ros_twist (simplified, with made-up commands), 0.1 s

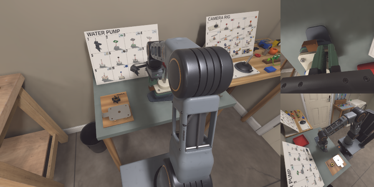R 504 -45 95, 1 0 -100, 100 2 1, 9. Base. Head -14 49. Camera 15 147 590, 64 -16 -75, -25 -97 0

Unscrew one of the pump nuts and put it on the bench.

twist: {linear: {x: -0.018, y: -0.005, z: 0.000}, angular: {x: -0.03, y: 0.00, z: 1.54}}
gripper: {position: 0.000}
cmd_vel: {linear: {x: 0.000, y: 0.000}, angular: {z: 0.00}}
head: {pan: 0.00, tilt: 0.00}
